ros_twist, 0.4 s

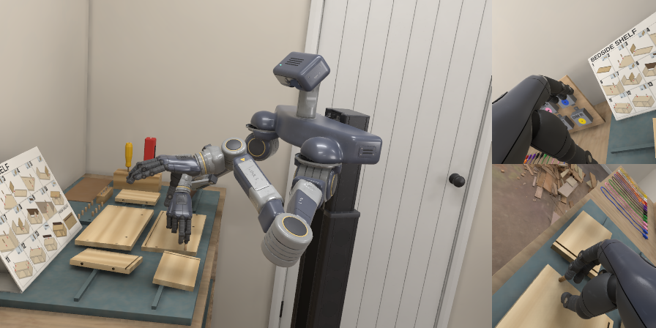R 382 -17 70, 0 2 -100, 17 98 2, 19, tips 15 29 125, 23 61 124, 6 65 125, -10 40 66, -21 39 59. L 521 159 286, 57 0 -82, -82 0 -57, 96, tips 15 12 123, 21 -106 124, 4 -106 125, -13 -107 122, -28 -104 102. Base. Camera 694 1317 678, -33 -91 -25, -94 32 10

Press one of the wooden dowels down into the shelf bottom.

right_twist: {linear: {x: 0.002, y: 0.000, z: 0.015}, angular: {x: 0.01, y: -0.01, z: -0.01}}
right_gripper: {position: 0.025}
right_thumb: {thumb_x: 0.000, thumb_y: 0.000, thumb_z: 0.000}
right_index: {index_x: 0.000, index_y: 0.006, index_z: 0.000}
right_middle: {middle_x: 0.000, middle_y: 0.000, middle_z: 0.000}
right_ring: {ring_x: 0.000, ring_y: 0.000, ring_z: 0.000}
right_little: {little_x: 0.000, little_y: 0.000, little_z: 0.000}
left_twist: {linear: {x: 0.002, y: 0.000, z: -0.001}, angular: {x: 0.00, y: 0.00, z: 0.00}}
left_gripper: {position: 0.096}
left_thumb: {thumb_x: 0.000, thumb_y: 0.000, thumb_z: 0.000}
left_index: {index_x: 0.000, index_y: 0.000, index_z: 0.000}
left_middle: {middle_x: 0.000, middle_y: 0.000, middle_z: 0.000}
left_ring: {ring_x: 0.000, ring_y: 0.000, ring_z: 0.000}
left_little: {little_x: 0.000, little_y: 0.000, little_z: 0.000}
cmd_vel: {linear: {x: 0.000, y: -0.001}, angular: {z: 0.000}}
